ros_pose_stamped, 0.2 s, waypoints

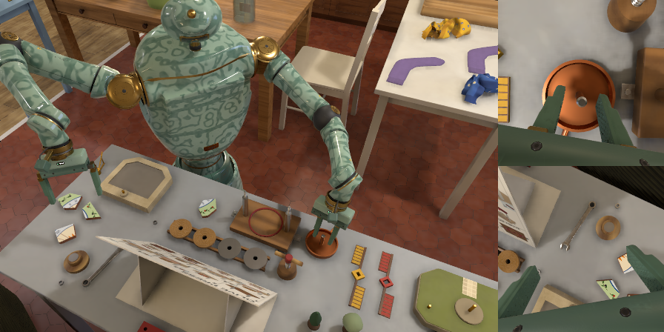R 354 -454 244, 33 -7 -94, -21 -98 0, 110. L 667 164 48, 17 -29 -94, -87 -50 0, 40. Base. Camera 1106 -293 1008, -61 29 -73, 44 90 -1
right_pose: {position: {x: 0.3538, y: -0.4540, z: 0.2435}, orientation: {x: 0.980, y: -0.103, z: 0.172, w: 0.017}}
right_gripper: {position: 0.1100}
left_pose: {position: {x: 0.6670, y: 0.1635, z: 0.0483}, orientation: {x: 0.852, y: -0.494, z: 0.149, w: 0.086}}
left_gripper: {position: 0.0400}
base: {forward: 0.0000, left: 0.0000, turn_left: 0.000}

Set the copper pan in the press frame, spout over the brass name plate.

right_pose: {position: {x: 0.3537, y: -0.4538, z: 0.2436}, orientation: {x: 0.980, y: -0.103, z: 0.172, w: 0.017}}
left_pose: {position: {x: 0.6663, y: 0.1642, z: 0.0477}, orientation: {x: 0.852, y: -0.495, z: 0.149, w: 0.086}}
left_gripper: {position: 0.0000}
